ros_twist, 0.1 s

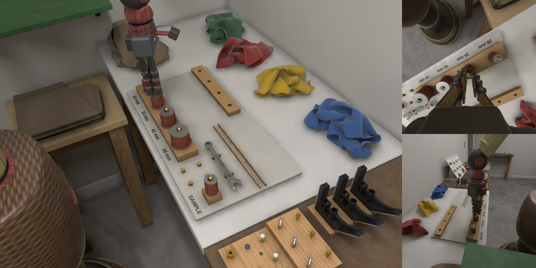R 510 148 104, 0 0 -100, 46 89 0, 12. Base. Camera 310 -681 705, 27 67 -69, 90 -43 -7

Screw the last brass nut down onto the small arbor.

twist: {linear: {x: 0.001, y: 0.000, z: -0.007}, angular: {x: -0.01, y: -0.01, z: -2.00}}
gripper: {position: 0.010}
cmd_vel: {linear: {x: 0.000, y: 0.000}, angular: {z: 0.00}}
